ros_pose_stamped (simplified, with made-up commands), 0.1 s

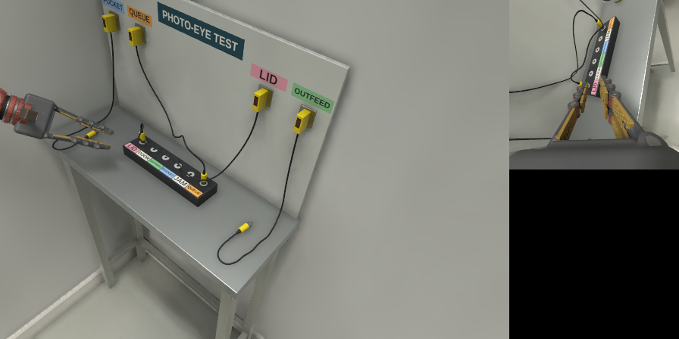R 643 290 97, 59 -63 -49, -72 -15 -68, 25. Camera 173 -290 663, 70 24 -68, 43 -89 13
pose: {position: {x: 0.6433, y: 0.2901, z: 0.0967}, orientation: {x: -0.567, y: 0.652, z: -0.503, w: 0.019}}
gripper: {position: 0.0249}

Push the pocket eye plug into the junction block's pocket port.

pose: {position: {x: 0.6474, y: 0.3034, z: 0.0985}, orientation: {x: -0.465, y: 0.771, z: -0.432, w: 0.040}}
